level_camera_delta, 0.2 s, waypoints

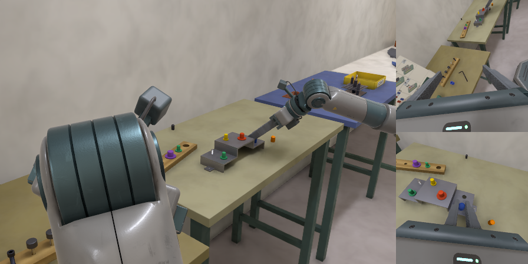R 202 490 1174, -61 70 38, 52 0 85, 19. L -107 283 423, -17 62 76, 94 33 -5, 128. Base. Camera 544, 1 38 93, 100 -2 0

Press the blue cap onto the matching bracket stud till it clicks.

R500498500500500500482 L500500501 B500500500
